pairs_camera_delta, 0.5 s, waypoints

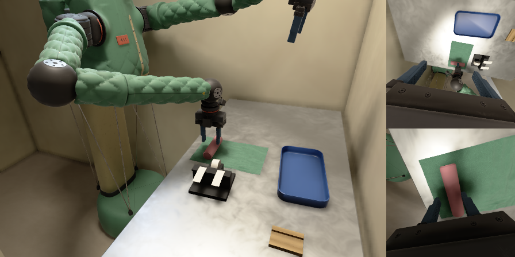R 71 45 1033, 5 88 47, 92 15 -37, 50. L 316 -294 797, -9 80 60, -46 50 -73, 110. Base. Camera 579, -4 -88 -47

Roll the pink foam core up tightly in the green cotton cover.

R: position x=-40 y=-15 z=+13 rotation rx=+0.0 ry=+0.0 rz=+0.1 | L: position x=-1 y=+0 z=+0 | base forward=+0 left=+0 turn_left=+0.0
